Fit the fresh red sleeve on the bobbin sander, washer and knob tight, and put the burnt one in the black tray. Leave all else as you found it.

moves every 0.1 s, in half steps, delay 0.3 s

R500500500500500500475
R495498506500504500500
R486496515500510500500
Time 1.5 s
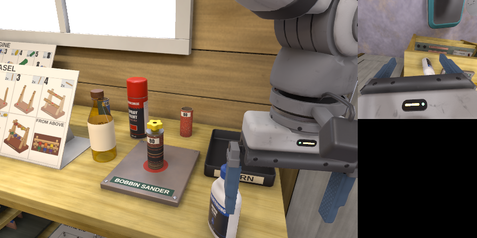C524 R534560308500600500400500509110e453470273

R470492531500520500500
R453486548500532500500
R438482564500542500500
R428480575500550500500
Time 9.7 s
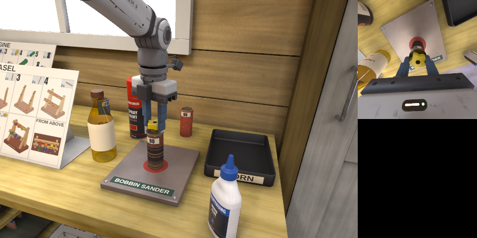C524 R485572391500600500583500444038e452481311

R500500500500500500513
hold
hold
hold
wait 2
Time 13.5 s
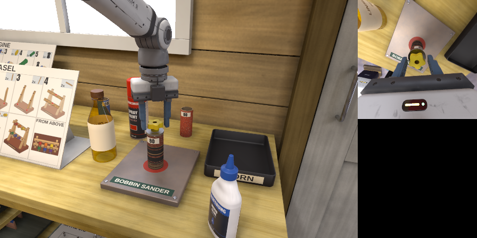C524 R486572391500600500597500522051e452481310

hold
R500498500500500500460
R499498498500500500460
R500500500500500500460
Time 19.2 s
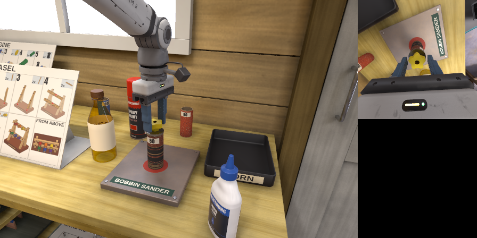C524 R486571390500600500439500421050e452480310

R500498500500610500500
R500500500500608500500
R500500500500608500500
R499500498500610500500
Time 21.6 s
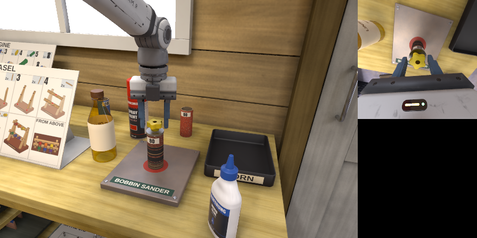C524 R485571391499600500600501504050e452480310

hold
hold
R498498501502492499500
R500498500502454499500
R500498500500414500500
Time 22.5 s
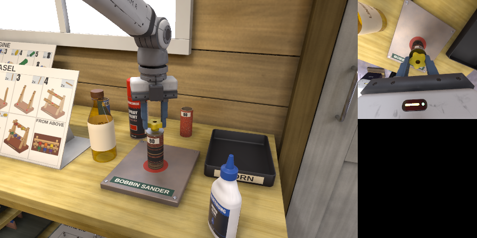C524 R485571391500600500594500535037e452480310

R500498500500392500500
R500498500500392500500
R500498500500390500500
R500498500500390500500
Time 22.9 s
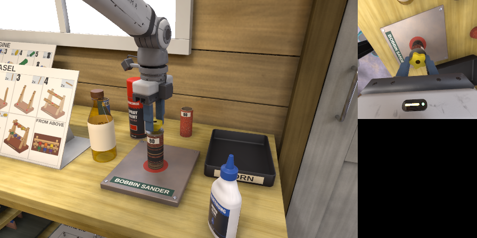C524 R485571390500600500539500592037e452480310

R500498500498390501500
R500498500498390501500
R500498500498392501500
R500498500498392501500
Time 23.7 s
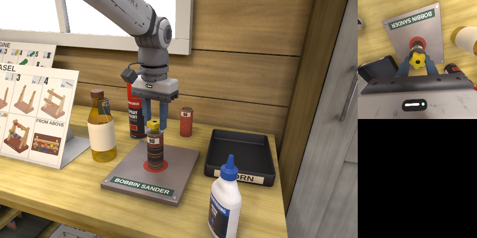C524 R486571391500600501407500536037e452480310

R499498498497392500500
R499498498499392498500
R499498498499390498500
R499498498499390498500
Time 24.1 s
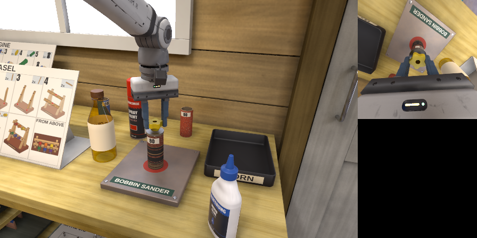C524 R486571391500600501410500457037e452480310

R499498498499390498500
R500498500499392498500
R500498500499392498500
R500498500500390500500
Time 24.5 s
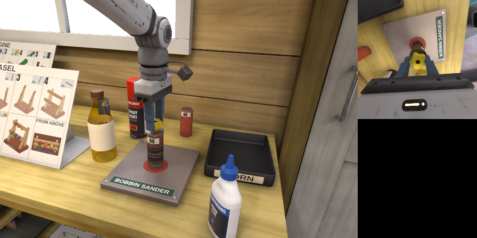C524 R485571391500600500469500405037e452480310

R500498500500390500500
R500498500499398498500
R500498500500436500500
R500498500500476500500
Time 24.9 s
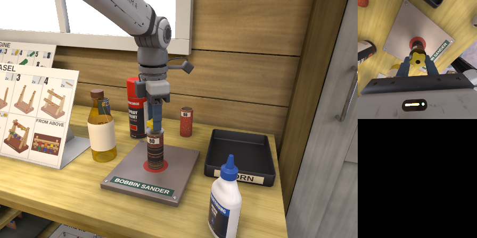C524 R485571391500600500547500412037e452480310

hold
hold
hold
hold
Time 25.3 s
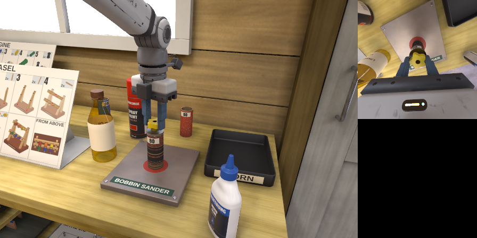C524 R485571391500600500583500444037e452480310

R500498500500500500513
hold
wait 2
R500502500500524500500
R500500500500566500500
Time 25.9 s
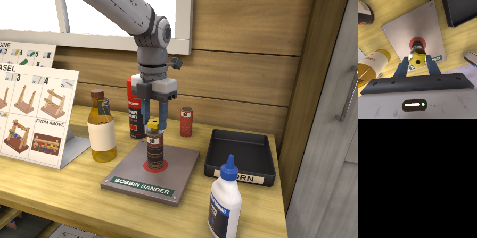C524 R485571391500600500583500444049e452480310

R500500500500598500500
R500500500499608498500
R502500499499610498500
R500500500502610499500
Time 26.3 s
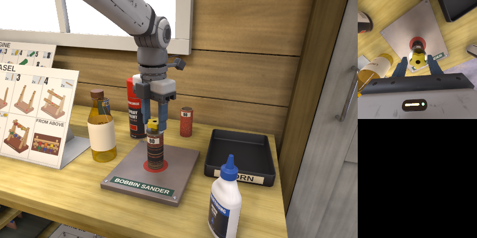C524 R485571391500600500569500427050e452480310

R502500499502610499500
R499498498500608500500
R500500500500608500500
R500500500500610500500
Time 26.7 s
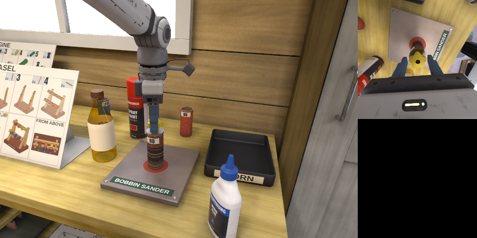C524 R485571391500600500495500400050e452480310

R502500499500610500500
R502500499500608500500
R500500500500608500500
R500500500500610500500
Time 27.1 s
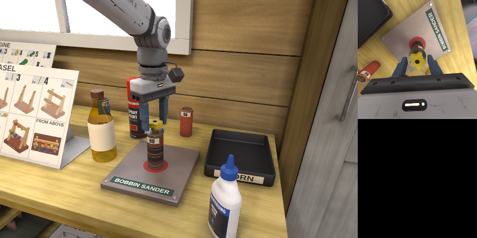C524 R485571391500600500424500435050e452480310

R500498500502610499500
R500498500502608499500
R500500500500608500500
R500500500500610500500
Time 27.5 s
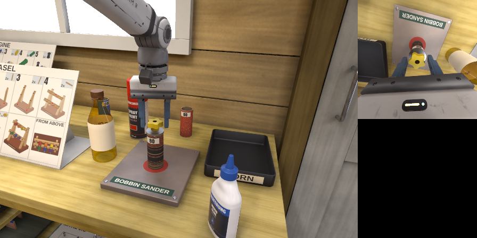C524 R485571391500600500400500509050e452480310

R502500499500610500500
R500498497500608500500
R500500500500608500500
R500500500502610499500
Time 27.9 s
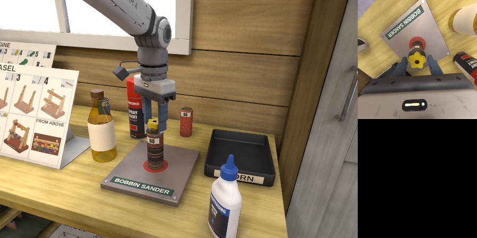C524 R486571391500600500438500578050e452480310

R500500500502610499500
R500498500500610500500
R500500500500608500500
R500500500500608500500
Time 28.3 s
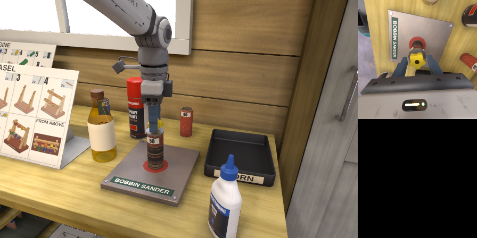C524 R486571391500600500514500599050e452480310

R502500499502610499500
R502500499502610499500
R500500500500584500500
R500498500500542500500
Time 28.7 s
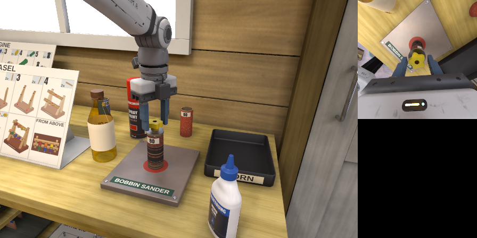C524 R486571391500600500581500559050e452480310

hold
hold
hold
R500500500500500500460
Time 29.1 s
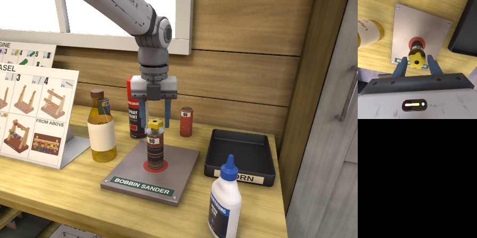C524 R486571391500600500600500504050e452480310

R500500500500500500460
R499500498500500500460
R499500498500500500460
R500500500500500500461
hold
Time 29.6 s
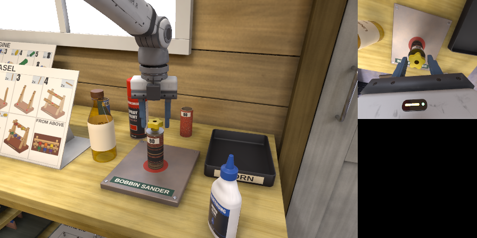C524 R486571391500600500600500503046e452480310

R500500500500476500500
R500500500500432500500
R498498501500402500500
R498498501498392501500
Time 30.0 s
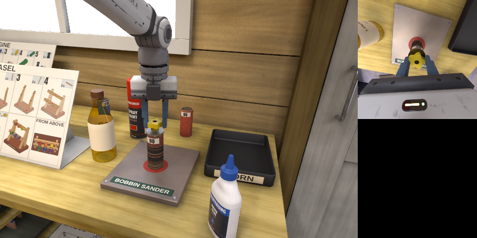C524 R486571391500600500600500503038e452480310

R498498501498390501500
R498498501498390501500
R498498501498392501500
R497498500498392501500
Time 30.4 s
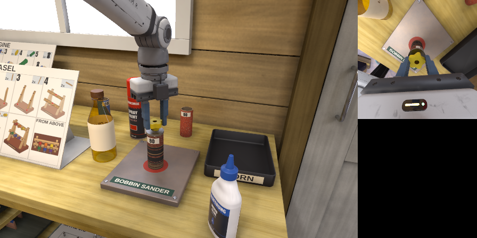C524 R486571391500600500579500561037e452480310

R497498500498390501500
R497498500498390501500
R497498500497390500500
R497496500497390500500
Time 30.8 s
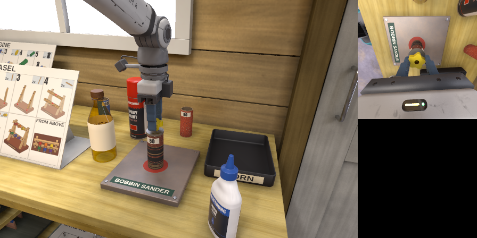C524 R485571391500600501511499599037e452480310

R499496498497392500500
R499496498497392500500
R499496498499390498500
R499496498499390498500
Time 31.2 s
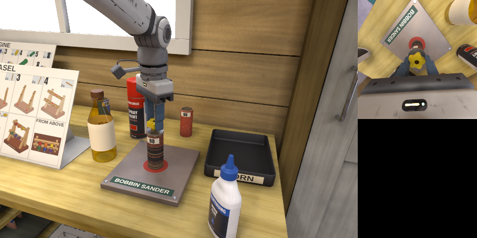C524 R485571391500600501435499576037e452480310

R499496498499390498500
R499496498499392498500
R499496498499392498500
R500496497499390498500
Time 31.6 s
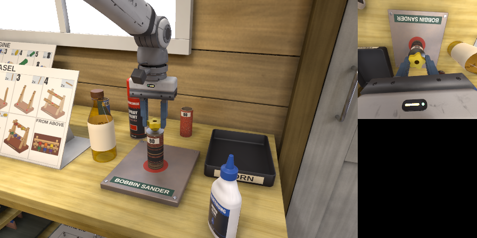C524 R485571391500600501400500506037e452480310

R500496497499390498500
R500494497500392500500
R502494499500392500500
R502494499500390500500
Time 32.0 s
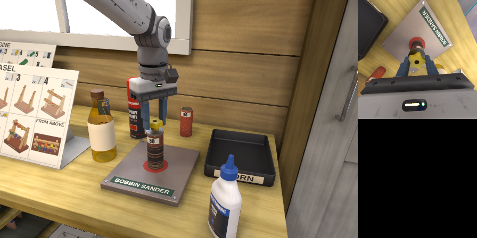C524 R485571391500600500427500432037e452480310

R502494499500390500500
R500494500500390500500
R500494500500390500500
R500494500500392500500
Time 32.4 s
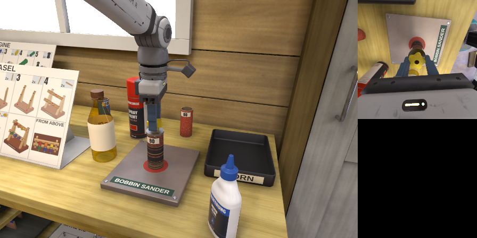C524 R485571390500600500498500400037e452480310

R500494500500416500500
R500494500500458500500
R500494500500488500500
hold
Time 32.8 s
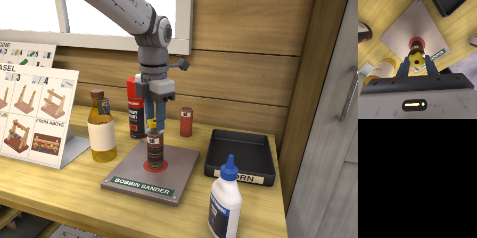C524 R486571391500600500571500429037e452480310

hold
R500494500500500500513
hold
hold
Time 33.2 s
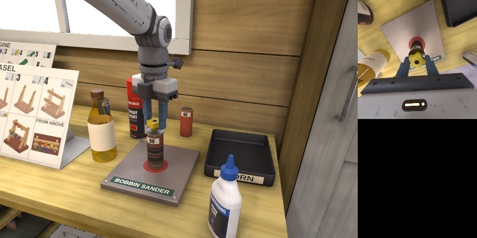C524 R486571391500600500583500444037e452480310

hold
R499502498500524500500
R499502498500568500500
R499500498500598500500
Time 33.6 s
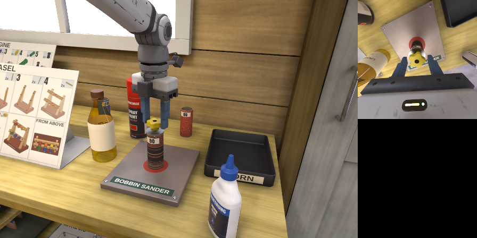C524 R486570391500600500583500444050e452480310

R500500500500608500500
R500500500500608500500
R500500500500608500500
R500500500500610500500
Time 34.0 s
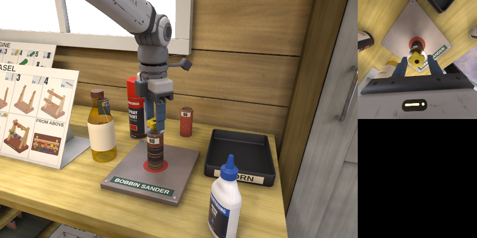C524 R486570391500600500544500410050e452480310

R500500500500610500500
R499500498500608500500
R499500498499608498500
R500500500499610498500
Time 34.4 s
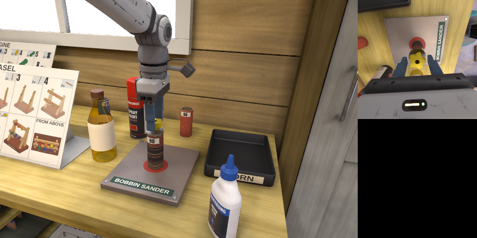C524 R486570391500600500465500406050e452480310

R498500501500610500500
R500500500500608500500
R500500500502608499500
R500500500502610499500
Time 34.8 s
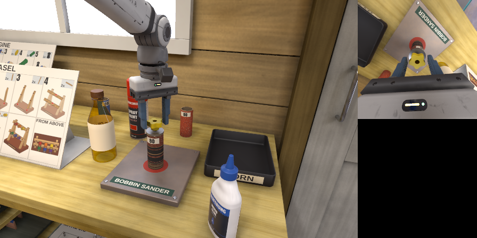C524 R485570391500600500408500460050e452480310

R499500498500610500500
R499500498500608500500
R500500500500608500500
R500500500502610499500
